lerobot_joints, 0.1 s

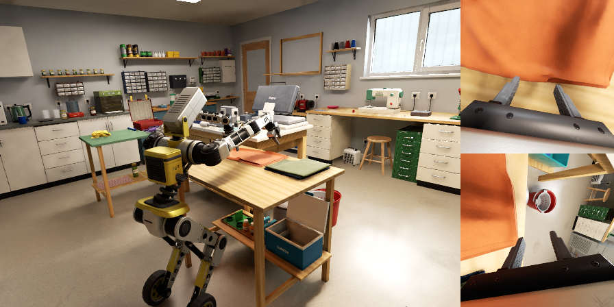R joints 109 17 -121 38 -81 58 -71, 733 -259 116, 59 -16 -79, 80 12 58, 50. L joints 120 4 -112 76 113 -71 51, 501 -38 90, 23 -6 -97, -27 -96 0, 70. Torso joints 234. Base. Camera -924 -1046 549, 78 57 -27, 58 -82 -5
{"right_j1.pos": 109.0, "right_j2.pos": 16.5, "right_j3.pos": -121.0, "right_j4.pos": 37.9, "right_j5.pos": -81.0, "right_j6.pos": 58.0, "right_j7.pos": -71.3, "right_grip.pos": 46, "left_j1.pos": 120.0, "left_j2.pos": 3.9, "left_j3.pos": -112.0, "left_j4.pos": 76.4, "left_j5.pos": 113.4, "left_j6.pos": -71.3, "left_j7.pos": 50.8, "left_grip.pos": 63, "t1.pos": 233.7, "forward.pos": 0.0, "left.pos": 0.0, "turn_left.pos": 0.0}

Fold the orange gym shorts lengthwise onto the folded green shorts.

{"right_j1.pos": 108.7, "right_j2.pos": 14.9, "right_j3.pos": -121.2, "right_j4.pos": 38.3, "right_j5.pos": -81.8, "right_j6.pos": 58.1, "right_j7.pos": -75.3, "right_grip.pos": 48, "left_j1.pos": 120.5, "left_j2.pos": 3.8, "left_j3.pos": -112.4, "left_j4.pos": 78.1, "left_j5.pos": 111.7, "left_j6.pos": -69.3, "left_j7.pos": 52.8, "left_grip.pos": 63, "t1.pos": 233.7, "forward.pos": 0.0, "left.pos": 0.0, "turn_left.pos": 0.0}
